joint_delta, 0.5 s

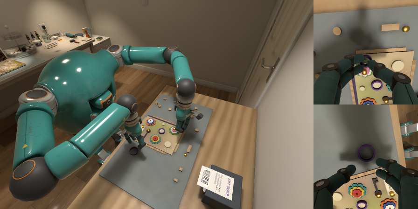R joints 107 60 -68 123 95 -91 -78, 411 -106 61, 0 0 -100, -96 27 0, 38, tips 0 -28 146, 12 27 147, -12 27 146. L joints 115 44 -75 81 -86 91 -34, 566 61 67, 1 0 -100, -12 -99 0, 6, tips 0 12 146, 12 -11 147, -12 -11 147. Torso joints 385. Base. Camera 690 -394 641, -36 64 -67, 88 47 -3

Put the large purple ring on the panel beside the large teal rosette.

R481531500533493510494501t500500500i500500500m500500500 L468595507759509480584494t500494497i500505498m500505498 T502
